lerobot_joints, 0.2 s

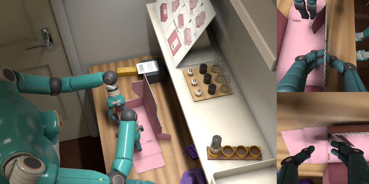R joints 61 29 -53 88 53 -95 -23, 485 -81 44, 10 -3 -99, 13 99 -1, 42, tips 0 -30 146, 12 28 146, -12 29 146. L joints 41 23 -20 87 60 -95 28, 461 78 41, -6 -49 -87, -99 13 0, 0, tips 0 11 144, 12 -3 145, -12 -2 144. Torso joints 480. Base. Camera 208 -948 1595, 21 58 -79, 91 -40 -6
{"right_j1.pos": 61.2, "right_j2.pos": 29.0, "right_j3.pos": -53.2, "right_j4.pos": 87.7, "right_j5.pos": 52.8, "right_j6.pos": -94.5, "right_j7.pos": -22.7, "right_grip.pos": 33, "right_thumb_x.pos": 0.0, "right_thumb_y.pos": -30.4, "right_thumb_z.pos": 145.7, "right_index_x.pos": 11.5, "right_index_y.pos": 28.0, "right_index_z.pos": 146.3, "right_middle_x.pos": -11.5, "right_middle_y.pos": 29.2, "right_middle_z.pos": 146.4, "left_j1.pos": 40.8, "left_j2.pos": 22.6, "left_j3.pos": -20.0, "left_j4.pos": 87.1, "left_j5.pos": 60.2, "left_j6.pos": -94.5, "left_j7.pos": 28.2, "left_grip.pos": 0, "left_thumb_x.pos": 0.0, "left_thumb_y.pos": 11.2, "left_thumb_z.pos": 143.6, "left_index_x.pos": 11.5, "left_index_y.pos": -2.7, "left_index_z.pos": 144.9, "left_middle_x.pos": -11.5, "left_middle_y.pos": -2.3, "left_middle_z.pos": 143.8, "t1.pos": 480.3, "forward.pos": 0.0, "left.pos": 0.0, "turn_left.pos": 0.0}

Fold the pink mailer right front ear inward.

{"right_j1.pos": 62.9, "right_j2.pos": 26.0, "right_j3.pos": -53.4, "right_j4.pos": 84.9, "right_j5.pos": 53.2, "right_j6.pos": -95.3, "right_j7.pos": -22.1, "right_grip.pos": 34, "right_thumb_x.pos": 0.0, "right_thumb_y.pos": -30.6, "right_thumb_z.pos": 145.8, "right_index_x.pos": 11.5, "right_index_y.pos": 29.3, "right_index_z.pos": 146.4, "right_middle_x.pos": -11.5, "right_middle_y.pos": 28.9, "right_middle_z.pos": 146.5, "left_j1.pos": 40.4, "left_j2.pos": 22.3, "left_j3.pos": -20.6, "left_j4.pos": 86.0, "left_j5.pos": 59.3, "left_j6.pos": -93.6, "left_j7.pos": 27.8, "left_grip.pos": 0, "left_thumb_x.pos": 0.0, "left_thumb_y.pos": -10.1, "left_thumb_z.pos": 132.3, "left_index_x.pos": 11.5, "left_index_y.pos": 14.1, "left_index_z.pos": 136.4, "left_middle_x.pos": -11.5, "left_middle_y.pos": 11.4, "left_middle_z.pos": 137.3, "t1.pos": 479.2, "forward.pos": 0.0, "left.pos": -0.1, "turn_left.pos": 0.0}
